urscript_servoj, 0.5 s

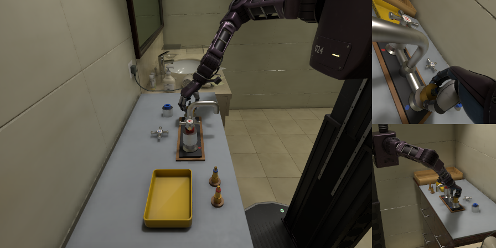R joints 86 69 -129 110 -154 25 -114, 438 -273 914, -1 -1 -100, 95 33 -1, 32, tips 13 17 104, 21 61 105, 6 62 105, -9 35 47, -18 35 43. Torso joints 784. Base. Camera 504 477 1321, -5 -84 -54, -100 8 -3
servoj([1.4924, 1.1971, -2.2487, 1.9124, -2.6913, 0.4386, -1.9862])
rq_move(153)
set_thumb([0.013, 0.017, 0.104])
set_index([0.021, 0.061, 0.105])
set_middle([0.006, 0.062, 0.105])
set_ring([-0.009, 0.035, 0.047])
set_little([-0.018, 0.035, 0.043])
set_torso([0.784])
set_base([0.000, 0.000, 0.0000])

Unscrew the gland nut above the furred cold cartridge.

servoj([1.5823, 1.1869, -2.3595, 1.8562, -2.5249, 0.2560, -2.2574])
rq_move(198)
set_thumb([0.013, 0.021, 0.103])
set_index([0.021, 0.058, 0.105])
set_middle([0.006, 0.060, 0.105])
set_little([-0.018, 0.034, 0.043])
set_torso([0.782])
set_base([0.000, 0.000, -0.0002])
